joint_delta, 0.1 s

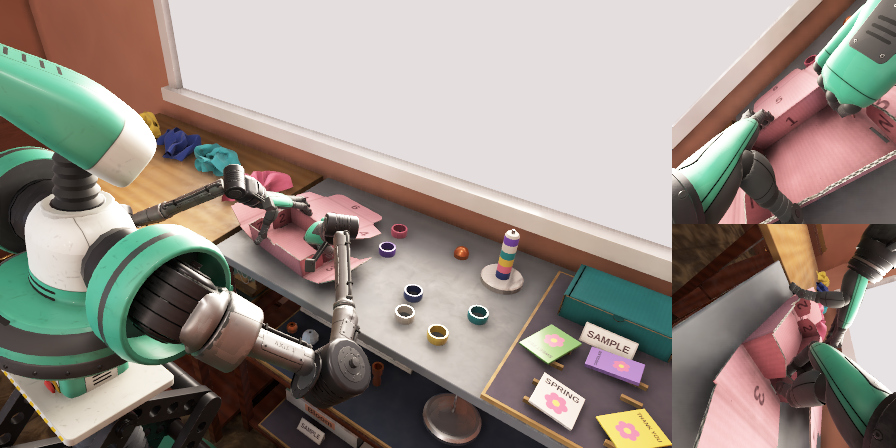R joints 46 37 -39 102 64 -62 -59, 560 -85 828, 48 0 -88, 3 100 2, 0, tips 15 45 123, 16 57 126, 7 45 63, -11 43 56, -22 42 51. L joints 47 24 -44 109 19 -84 41, 548 54 845, 7 -2 -100, -99 15 -7, 96, tips 15 36 106, 21 -133 105, 3 -135 105, -12 -131 104, -31 -125 83. Torso joints 200. Base. Camera -201 -716 1590, 65 52 -56, 63 -78 0

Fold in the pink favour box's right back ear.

R502493493479502498491500t503524488i506471486m500500500r500499500l500500500 L505491497470516495490500t500498501i501504503m501509505r500501501l500500500 T499 B500500500
